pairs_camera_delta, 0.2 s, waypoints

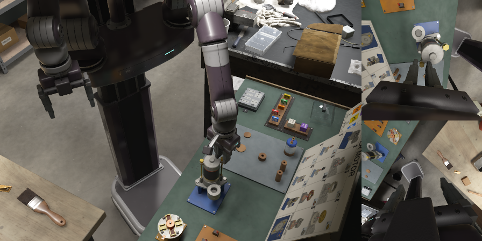R -284 -37 934, 3 68 73, -93 29 -23, 94. L 136 116 1158, 7 66 75, -69 -51 51, 21. Base. Camera 1119, -4 -68 -73

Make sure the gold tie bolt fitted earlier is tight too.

R: position x=+0 y=+0 z=+0 | L: position x=-1 y=+0 z=-1 rotation rx=+4.7 ry=+3.0 rz=-4.4 grip=-3 | base forward=+0 left=+0 turn_left=+0.0
